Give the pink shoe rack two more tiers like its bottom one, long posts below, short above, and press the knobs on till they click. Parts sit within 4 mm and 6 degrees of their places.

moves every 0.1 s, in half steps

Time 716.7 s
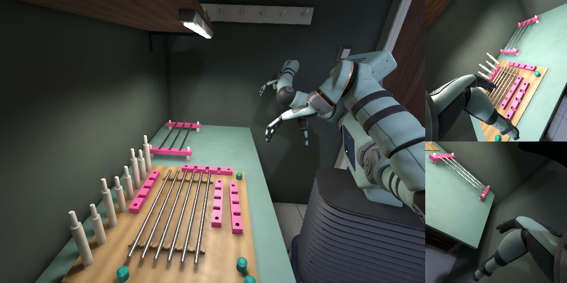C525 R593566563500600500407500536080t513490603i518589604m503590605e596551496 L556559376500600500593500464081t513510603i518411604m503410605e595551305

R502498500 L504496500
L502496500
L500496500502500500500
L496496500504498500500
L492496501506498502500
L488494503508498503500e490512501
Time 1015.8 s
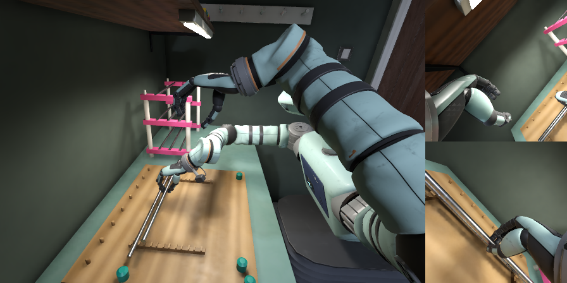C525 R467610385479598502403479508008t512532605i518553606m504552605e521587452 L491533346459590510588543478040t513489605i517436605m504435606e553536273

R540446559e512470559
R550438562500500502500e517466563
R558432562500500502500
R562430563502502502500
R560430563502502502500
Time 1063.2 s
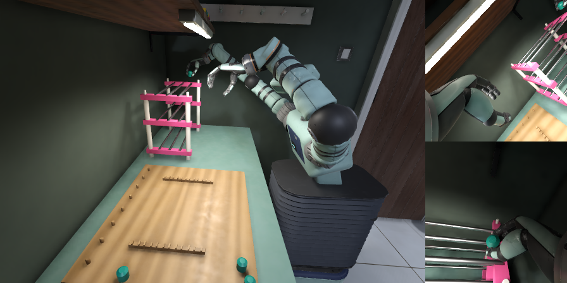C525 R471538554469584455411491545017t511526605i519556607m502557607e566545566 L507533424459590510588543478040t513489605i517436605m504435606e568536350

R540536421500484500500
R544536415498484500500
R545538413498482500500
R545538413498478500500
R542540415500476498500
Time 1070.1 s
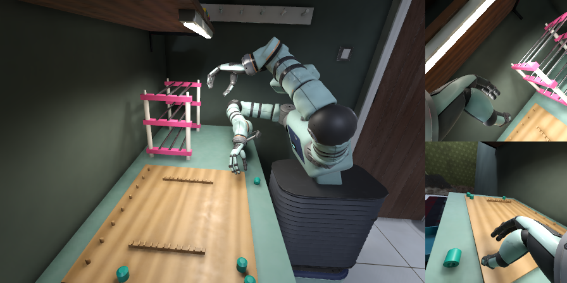C525 R536615426529583453425490435041t510510605i519563607m503566606e538579536 L507533423459590510588543478040t513489605i517436605m504435606e568536350

R502462502m501500499
R502478502t500501500
R502490502
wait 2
R502498500
hold
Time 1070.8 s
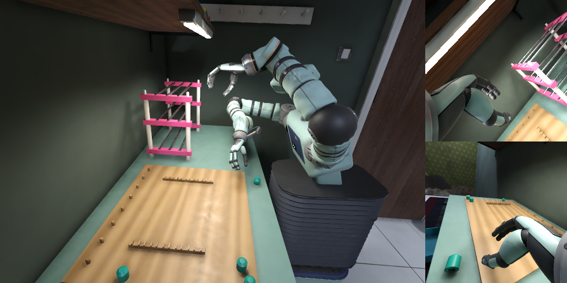C525 R535611426529583453425490435041t510511605i518565606m504565606e538575536 L507533423459590510588543478040t513489605i517436605m504435606e568536350

hold
hold
B497504502
B491511507
B484519513
B477528518
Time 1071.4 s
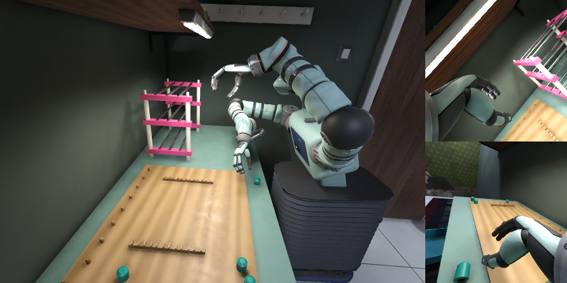C525 R541612417531583453427489433041t510511605i518565606m504565606e540575529 L512533414458591509588542481040t513489605i517436605m504435606e574536344

B471535523
B466541527
B462545529
B460547531
B459548533
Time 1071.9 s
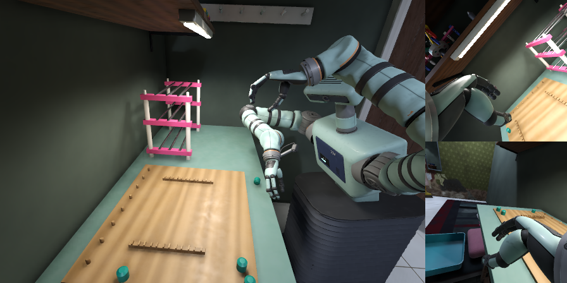C525 R565612380535583457434490425041t510511605i518565606m504565606e551575494 L537533374458590504590543491040t513489605i517436605m504435606e604536313

B459548532
B461547530
B465543528
B469537525
B474531521
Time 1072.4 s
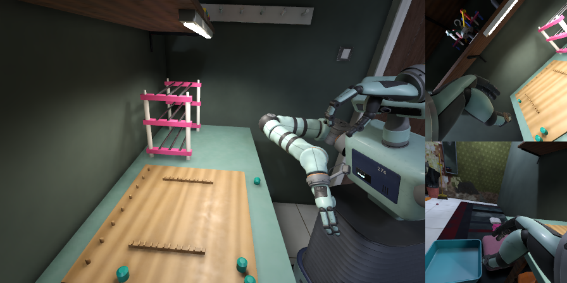C525 R593612347540583462443490419041t510511605i518565606m504565606e567575458 L566533337457590500590543501040t513489605i517436605m504435606e640536285

B481523516
B488515510
B494507504
hold
hold
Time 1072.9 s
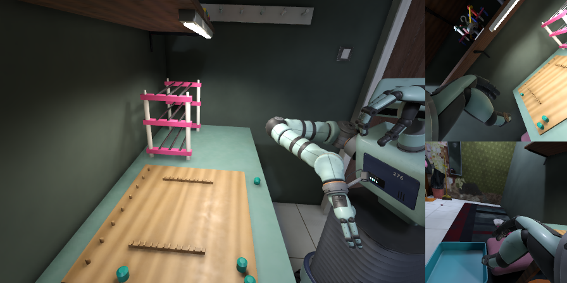C525 R600612341541583462445490417041t510511605i518565606m504565606e573575448 L573533330457590499590543503040t513489605i517436605m504435606e651536277

hold
hold
R495496518506504502500t502503500i500499499m500499500 L506496498
R479496539514508503500
R470498552522512504500t502502500
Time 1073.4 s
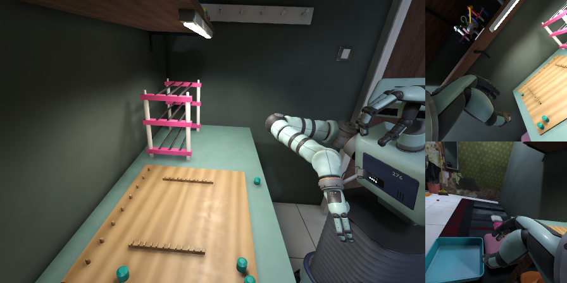C525 R596612346538586467442494419038t512514605i518564605m504565605e573572451 L573533330457590499590543503040t513489605i517436605m504435606e652536277

R470496556526514504500
R470496556530516504500
R470496554532518506500
R472496550534518506500
R473494546534518506500
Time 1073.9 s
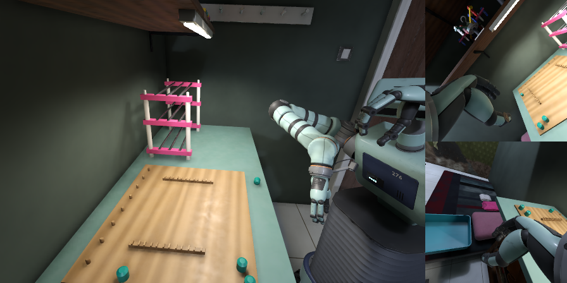C525 R588612360530594485430511429038t512514605i518564605m504564605e576559456 L573533330457590499590543503040t513489605i517436605m504435606e652536277

R473494544534518506500
R475496544534518506500
R475496542534518506500
R475496540534518506500
R477496540534516506500
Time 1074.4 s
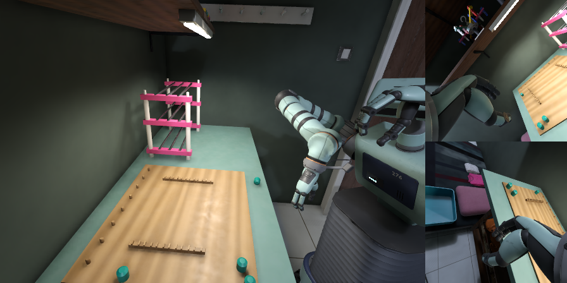C525 R580612373524596510418526449038t512514605i518564605m504564605e581547453 L573533330457590499590543503040t513489605i517436605m504435606e652536277

R477494540534518506500
R477496540534518506500
R475496538532518506500
R475496538532518506500
R477496540534518506500
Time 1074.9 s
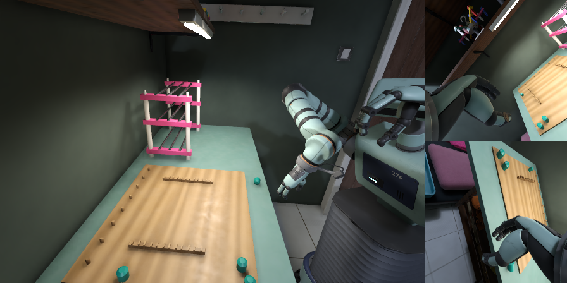C525 R572611385523590538409534476038t512514605i518564605m504564605e584540447 L573533330457590499590543503040t513489605i517436605m504435606e652536277

R475494542534518506500
R475494542532518506500
R475496542532518506500
R473496544534516506500
R470498548534516506500
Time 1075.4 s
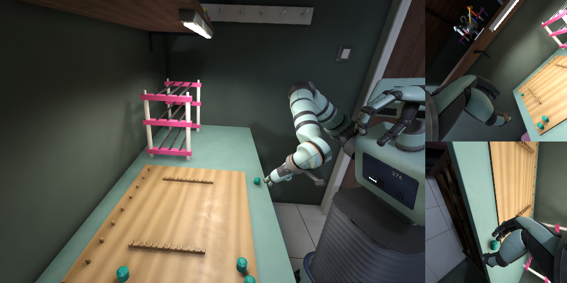C525 R564610398527575560405532502038t512514605i518564605m504564605e588536439 L573533330457590499590543503040t513489605i517436605m504435606e652536277

R470498550532518506500
R468498554532518506500
R466500556532516506500
R468504554528514506500
R472508548522512504500
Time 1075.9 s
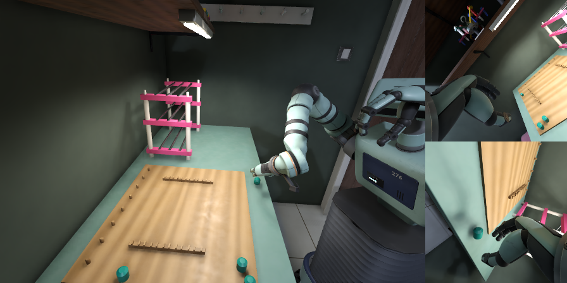C525 R555610413535558574406523526038t512514605i518564605m504564605e588537432 L573533330457590499590543503040t513489605i517436605m504435606e652536277

R479512537516508503500
R488514525512504503500
R495508514506502502500
hold
hold
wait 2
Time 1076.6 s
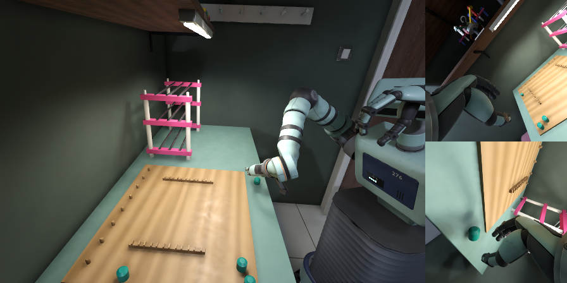C525 R552613417536553577407519531038t512514605i518564605m504564605e587540430 L573533330457590499590543503040t513489605i517436605m504435606e652536277

R502514502
R500530502
R500542502
R502546502e480540497
R502536502
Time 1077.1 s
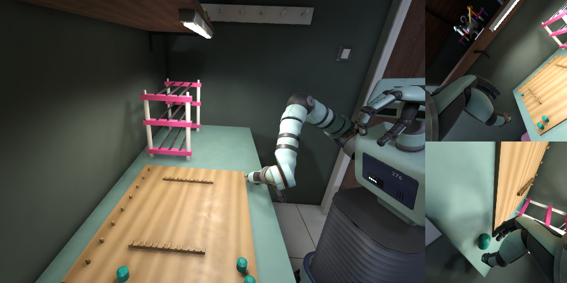C525 R552622417536553577407519531038t512514605i518564605m504564605e584546429 L573533330457590499590543503040t513489605i517436605m504435606e651537277

R502524502498500500500
R502510502
hold
hold
hold
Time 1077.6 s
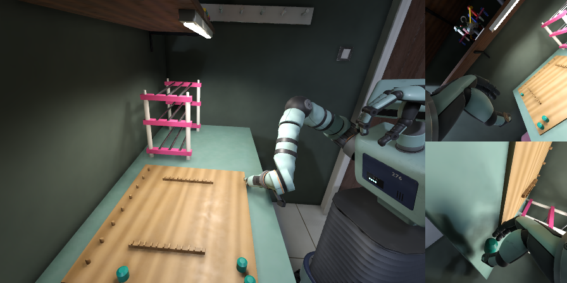C525 R552625417536554576407519530038t512514605i517564605m504564605e583548429 L573533330457590499590543503040t513489605i517436605m504435606e651537277

Ri502501501
hold
hold
R502504506
R501504508498502498500
Ri503503501
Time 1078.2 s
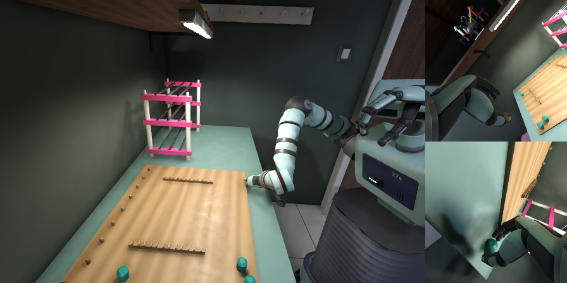C525 R551625417536554576407519531037t513514605i516563605m504564605e583548429 L573533330457590499590543503040t513489605i517436605m504435606e651537277

hold
R504504506i504504501
Ri504504500
Rt501507500i501501500m500496500
Rm499497501
Rt501507500m499497501
Rt501507500m499497501
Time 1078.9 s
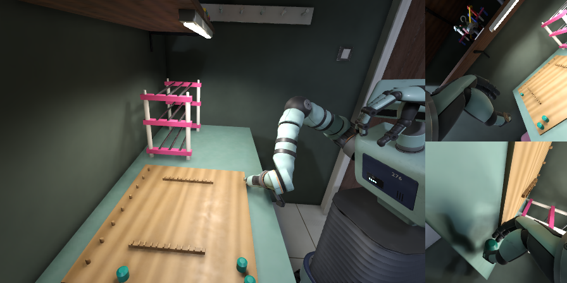C525 R551625417536554576407519531029t513520605i516562605m503562606e583548429 L573533330457590499590543503040t513489605i517436605m504435606e651537277

Rt501507500
Rm500497501
Rt500503500m500497500
Rt500503499i501500500m501497500
Rt500504499m501496500
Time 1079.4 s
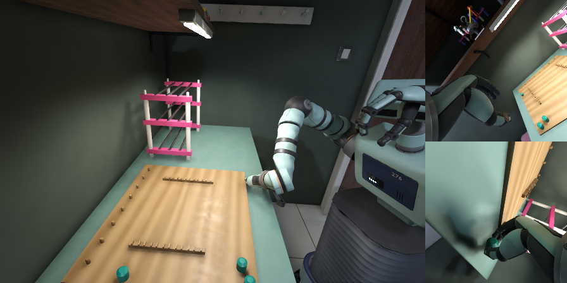C525 R551625417536554576407519531023t514525605i516562605m503559607e583548429 L573533330457590499590543503040t513489605i517436605m504435606e651537277

Rt499504499
R504504504t499505499
Rt499506499
Ri501501500
R504502504
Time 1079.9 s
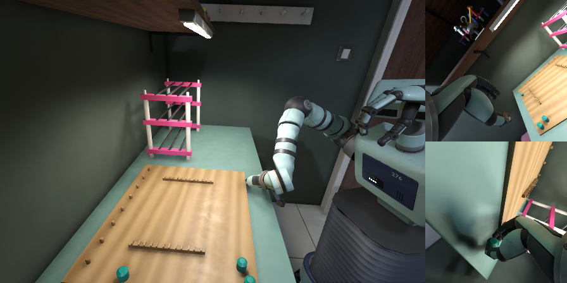C525 R551625417536554576407519531021t513526605i516562605m503559608e583548429 L573533330457590499590543503040t513489605i517436605m504435606e651537277

R504496504
R504488504
R502474504t499500500
R502464502t499499500
R504462502t499498500
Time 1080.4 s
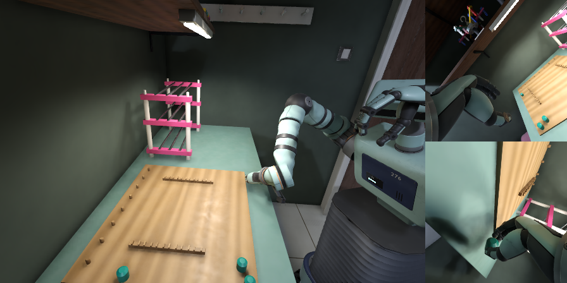C525 R551621417537554576407520531023t513525605i517563605m503559608e584545430 L573533330457590499590543503040t513489605i517436605m504435606e651537277

R504468502t498498500
R502480502
Rt499501499
hold
hold
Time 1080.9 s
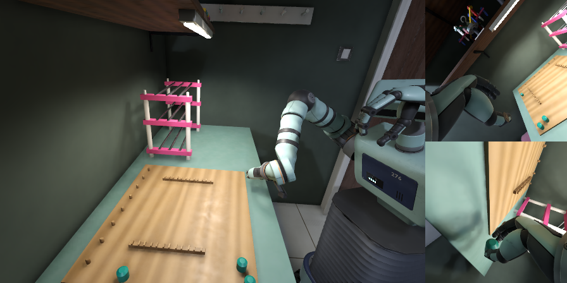C525 R552617418537554576407520531025t511523605i517563605m503557608e585542431 L573533330457590499590543503040t513489605i517436605m504435606e651537277

hold
R502476506494500504500
R499454512486500505500e503478540
R499440518479502509500e501478566
R500432522475502510500e508472577
